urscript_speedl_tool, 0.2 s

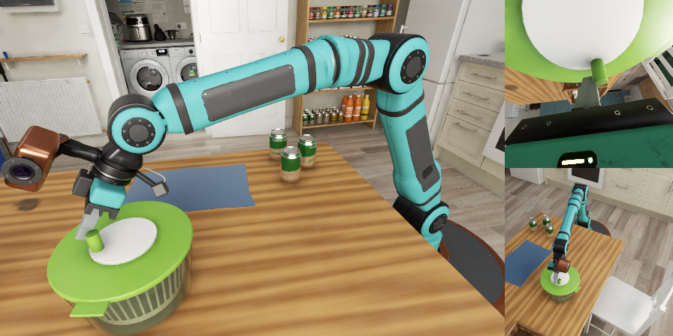R -313 340 378, -53 81 -25, 42 0 -91, 0. Camera 518, -2 50 87, 100 3 0

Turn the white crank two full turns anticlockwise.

speedl(in_tool([0.048, 0.169, -0.037, 0.00, 0.00, 0.00]), a=5)
rq_move(255)
